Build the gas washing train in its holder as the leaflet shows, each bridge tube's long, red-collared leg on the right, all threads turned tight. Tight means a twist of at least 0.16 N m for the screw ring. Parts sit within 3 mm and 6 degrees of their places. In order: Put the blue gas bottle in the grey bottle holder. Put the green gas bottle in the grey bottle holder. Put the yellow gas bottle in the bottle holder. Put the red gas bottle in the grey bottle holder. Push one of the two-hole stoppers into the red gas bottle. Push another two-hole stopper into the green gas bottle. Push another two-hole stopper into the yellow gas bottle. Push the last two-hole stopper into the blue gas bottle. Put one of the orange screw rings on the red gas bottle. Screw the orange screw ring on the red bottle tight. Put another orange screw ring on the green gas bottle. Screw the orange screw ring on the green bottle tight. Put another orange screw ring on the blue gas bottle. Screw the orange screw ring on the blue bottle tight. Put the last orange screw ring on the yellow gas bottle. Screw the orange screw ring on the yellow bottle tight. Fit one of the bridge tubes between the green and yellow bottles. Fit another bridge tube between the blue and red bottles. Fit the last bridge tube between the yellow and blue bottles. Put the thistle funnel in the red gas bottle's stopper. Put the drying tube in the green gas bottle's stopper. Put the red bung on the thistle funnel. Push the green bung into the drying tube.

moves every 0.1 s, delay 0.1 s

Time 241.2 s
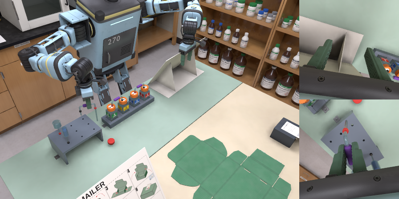C541 R428701467499600501525501403012e362658503 L553699567500600500438500422062e562638643

R554496485499541500500
R551494494499543499500
R546495501499544499500
R539496508499543500500
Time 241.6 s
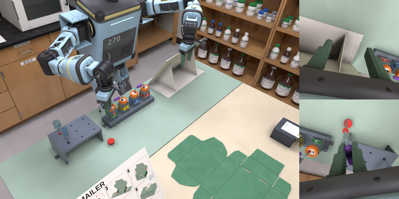C541 R451699461499600501466500406012e386658497 L553699567500600500438500422062e562638643

R534496514499543500500
R528495524500543499500e517497500
R522495533500543499500e509497500
R516495539500543500500e504498500
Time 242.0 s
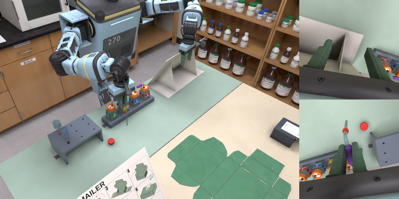C541 R466697467499600500416499445012e398657497 L553699567500600500438500422062e562638643

R512497543500542500500
R507495549500540499500
R502496554501538499500e495497500
R497497558501537500500e493484500
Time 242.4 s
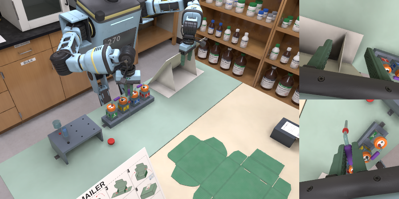C541 R472695486499600499400500503012e398657497 L553699567500600500438500422062e562638643

R493496562501537500500e493479501
R491496559501533500500e497486501
R492496552501529500500e502491501
R494500541501523500500
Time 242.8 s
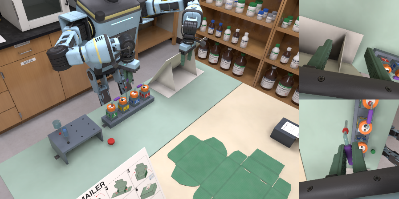C541 R470693511500600499415500553012e396651497 L553699567500600500438500422062e562638643

R495501529501516500500
R496508518501509500500
R498516508
R500520502500501500500
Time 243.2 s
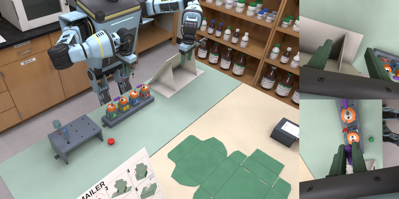C541 R467694525499600500431500572012e397650497 L553699567500600500438500422062e562638643

R500518500
R500511500
R500505500
hold
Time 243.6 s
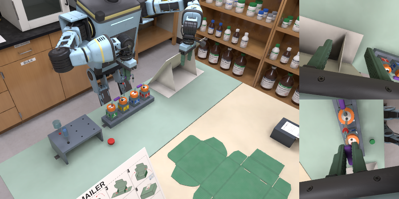C541 R467702525499600500432500573012e397653497 L553699567500600500438500422062e563638643

hold
R500506498501500500500
R500512498501500499500
R499514498
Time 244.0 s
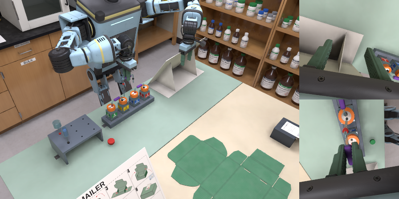C541 R467703525499600500432499573012e397654497 L553699567500600500438500422062e562638643

R499513499
R500517500
R500524501
R500527500
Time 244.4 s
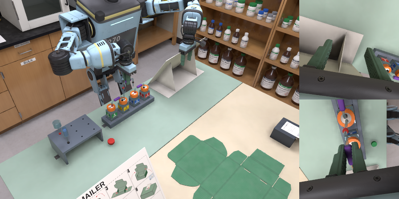C541 R467709524500600500432500573012e396658497 L553699567500600500438500422062e562638643

R500527500e499510501
R501524500e500508501
R501519500e500507500
R500518500e500508500
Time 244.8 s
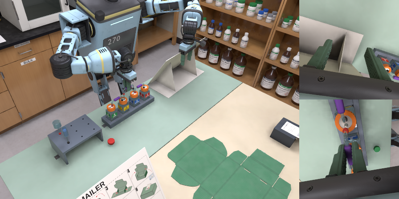C541 R467720524500600500432500573012e396662497 L553699567500600500438500422062e562638643

R500515500
R500512500
R500510501
R501505500
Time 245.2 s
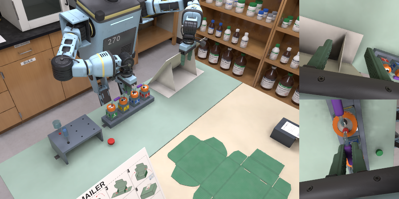C541 R467727524500600500432500573012e396665497 L553699567500600500438500422062e562638643

hold
R500500500
hold
R500500500501500499516
